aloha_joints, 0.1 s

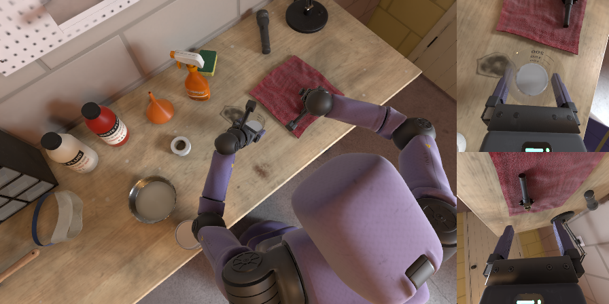R joints 68 38 -78 93 -144 86 -70, 461 -181 139, 49 -31 -82, 75 63 21, 68. L joints 31 19 -34 88 -131 57 -26, 443 17 97, 46 -59 -67, -80 -60 -3, 66. Torso joints 504. Camera 94 168 895, 34 -6 -94, -28 -96 -4
[0.544, 0.329, -0.586, 1.530, -2.286, 1.001, -0.454, 0.97, 1.185, 0.660, -1.366, 1.626, -2.521, 1.496, -1.228, 1.00, 0.504]

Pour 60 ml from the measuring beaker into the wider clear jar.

[0.450, 0.491, -0.533, 1.690, -2.199, 1.005, -0.507, 0.93, 1.185, 0.660, -1.366, 1.626, -2.521, 1.496, -1.228, 1.00, 0.504]
